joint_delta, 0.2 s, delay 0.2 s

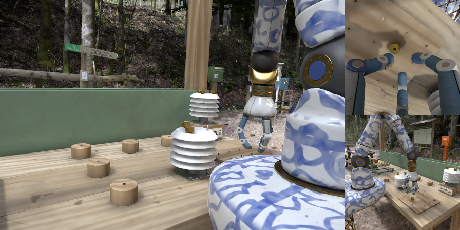R joints 14 21 -24 132 16 30 -142, 330 -191 68, 0 0 -100, -2 100 0, 36, tips 0 -25 146, 23 13 147, -22 13 147. Torso joints 521. Camera -109 438 266, 80 -57 -16, -58 -82 4

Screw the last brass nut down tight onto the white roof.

R618527595488459469309499t500500500i500500500m500501500
